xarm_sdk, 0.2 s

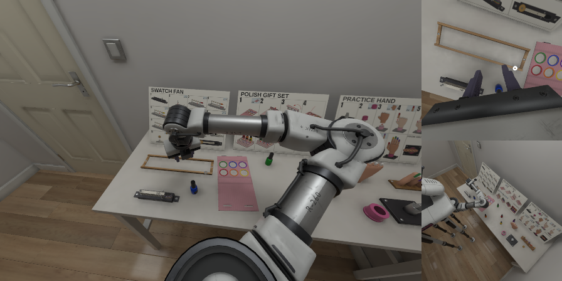R 598 170 131, 29 15 -94, 52 -85 3, 44. Base. Camera 253 13 545, 73 11 -67, 15 -99 0
arm.set_servo_cartesian([598.4, 170.4, 131.3, 178.2, -19.1, 31.8])
arm.set_gripper_position(341)
base.move(0.0, 0.0, 0.0)

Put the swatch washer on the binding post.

arm.set_servo_cartesian([602.9, 135.4, 127.6, 180.0, -13.4, 19.8])
base.move(-0.2, 0.0, 0.0)
